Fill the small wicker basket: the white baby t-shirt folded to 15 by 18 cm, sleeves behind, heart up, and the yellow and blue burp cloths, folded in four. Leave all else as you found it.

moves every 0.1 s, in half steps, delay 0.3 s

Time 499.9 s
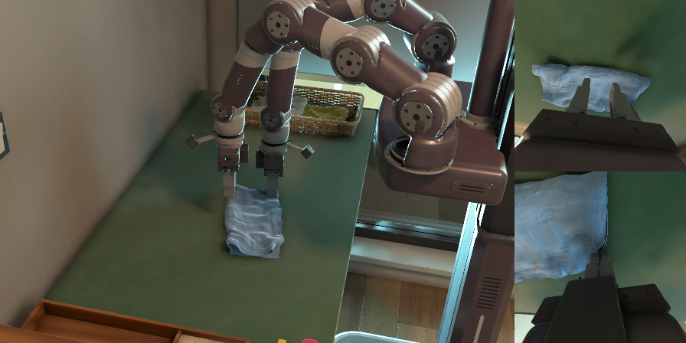C532 R513745605500600495502505600007e530619608 L485723579501600500501500600036e517607559

R503490500500500520500 L503498520
R503494500498502520495 L507500525499502502500
R504498501494502515500 L507504527
R507498500492500511500e548516512 L508506533499502502500
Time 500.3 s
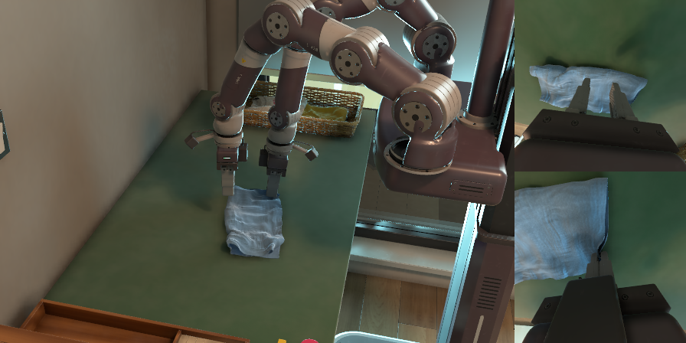C532 R513743605489599496502504600005e540619607 L485723581501600500501500600036e517608559

R508500499491500506500 L508510533
R506500499491500506500 L508510533500502500500
R503500500493500507500e505502511 L509510531500502500500
R503500500493502507500e496498509 L509510531500502500500
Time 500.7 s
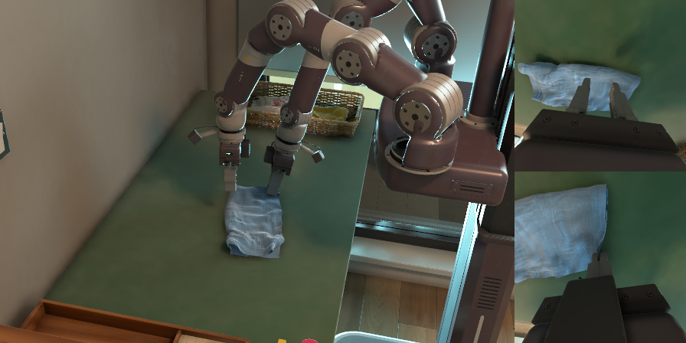C532 R513742605477597492502508600003e554622609 L486724587500600499502501600036e519610563

R503500500493502507500e496500509 L509512531499502502500
R502498501493500507500e497502510 L509512531497502500500
R500498500494500505500e493500510 L508512530498504499500
R501500498496500502500e488500506 L506516529500504500500
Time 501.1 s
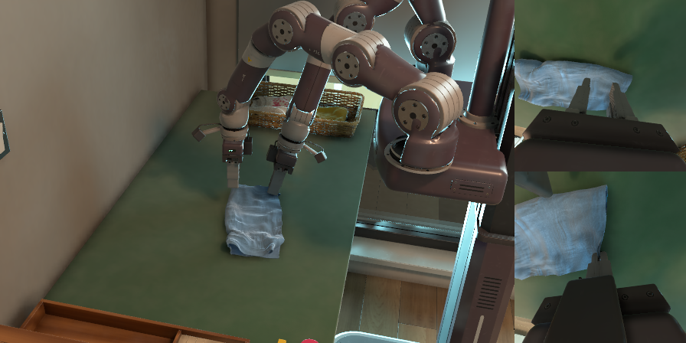C532 R513742605472595487502514599003e556623611 L488726595500600498504502600036e520614568

R501500498497500500500e488498506 L504518528499504502500
R501500498497500500500e485500507 L504518528
R501498498496500499500e485500507 L506520526500502500500
R501498498496500499500e487500508 L502520524500504500500
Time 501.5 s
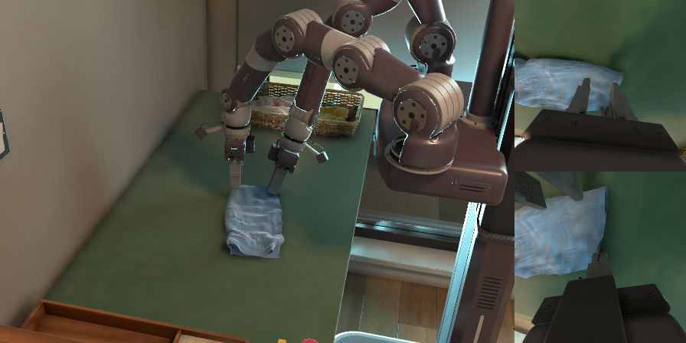C532 R513742605469593483502519598003e555622613 L489730602500600497506503600036e522620572

R501500498497500500500 L501518518
L501512513499502502500
L501506506
hold
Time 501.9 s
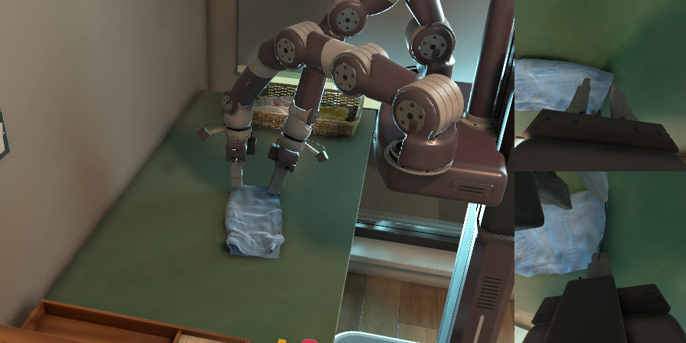C532 R513742605469593480502522598003e553622614 L490734607500600495509505600036e524628575

L501498498
hold
hold
hold
hold
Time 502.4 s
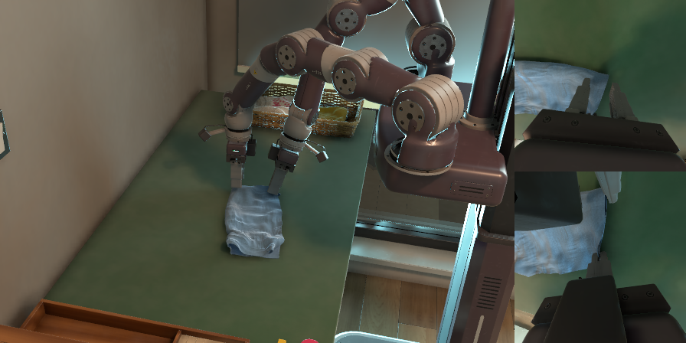C532 R513742605469593480502522598003e553622614 L490736609499600495509505599036e525631576

L500496497
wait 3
L503504500
L503510500
L504514498
L504516498
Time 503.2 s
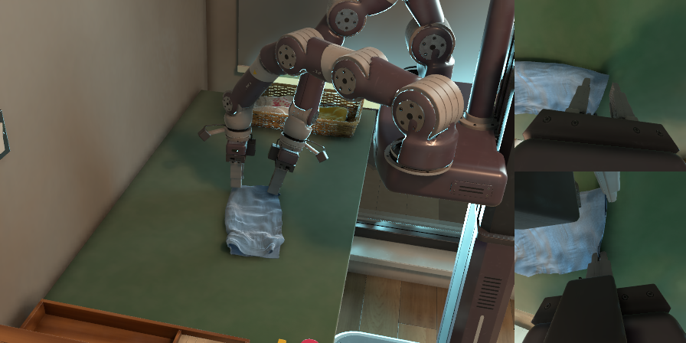C532 R513742605469593480502522598003e553622614 L489736609499600495509505599036e525631576

L504518498
L504518498
L502514497
L502510497
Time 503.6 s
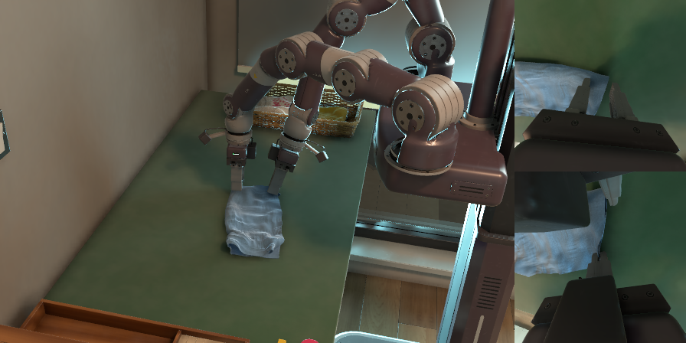C532 R513742605469593480502522598003e553622614 L490739609499600495509505599036e525634576

hold
hold
hold
L501502498
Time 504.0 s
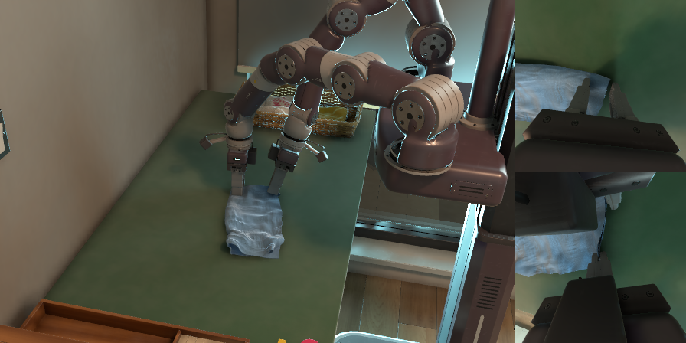C532 R513742605469593480502522598003e553622614 L490742609499600495509505599036e525637576

L501504498
hold
hold
hold
L501502498
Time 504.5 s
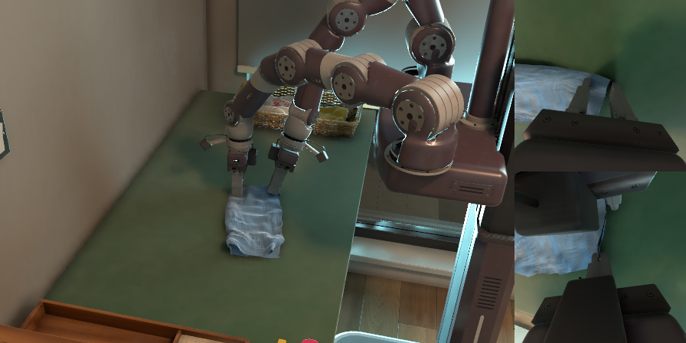C532 R513742605469593480502522598003e553622614 L490743609499600495509505599036e525637576

L501504498
hold
hold
L502502497500500500492
L502500494500500500485
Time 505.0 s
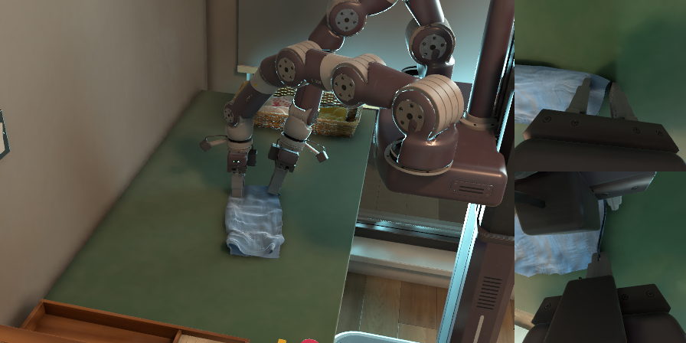C532 R513742605469593480502522598003e553622614 L490744609499600495509505599036e525638576

L501500491
L501500491500500500490
L501500491500500500490
L500502493500500500495
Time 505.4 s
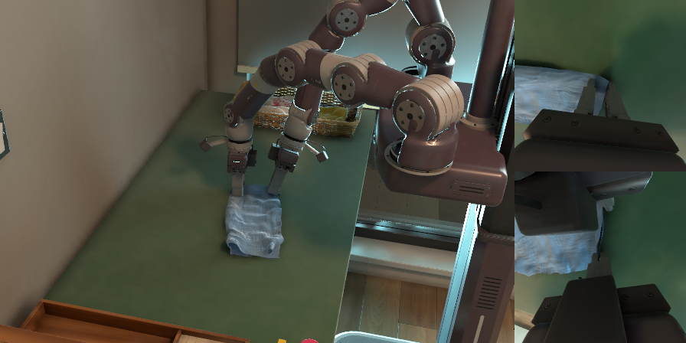C532 R513742605469593480502522598003e552622614 L490744609499600495509505599021e525638576

L501502491
L503504490
L503504490
L503504490
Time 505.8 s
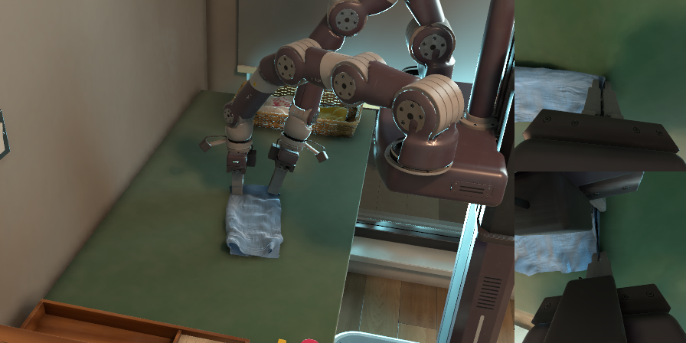C532 R513742605468593480502522598003e552622614 L490743608499600495510505599008e524637575

hold
hold
hold
hold
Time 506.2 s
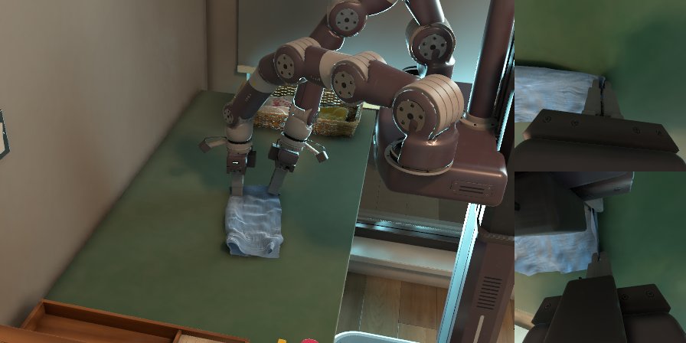C532 R513742605468593480502522598003e552622614 L490743607499600495509505599007e524636575

hold
R502492494 L503494490500498500500
R500482490 L503484485
R501474486501500498500 L503472482502498501500
R501468481 L501462481502498501495
R500466476503498500500 L499458477503496500500
R500468476 L499460474503496500500
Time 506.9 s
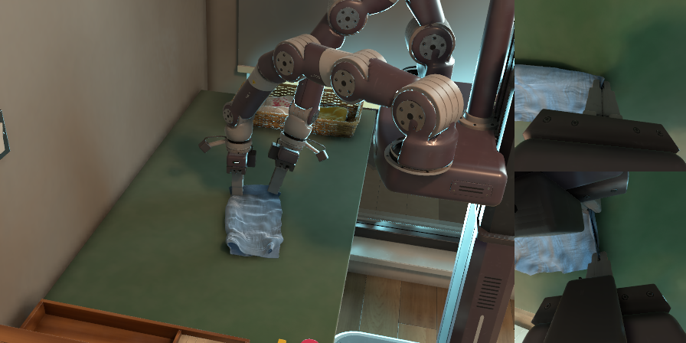C532 R513741604468593480502522598003e553621614 L490742606499600495509505600005e523633575

R500468473502500497500 L500462473
R501468471 L500464473501496498500
R501468468501500498500 L500466470
R499468467501498498500 L499468467500496497500
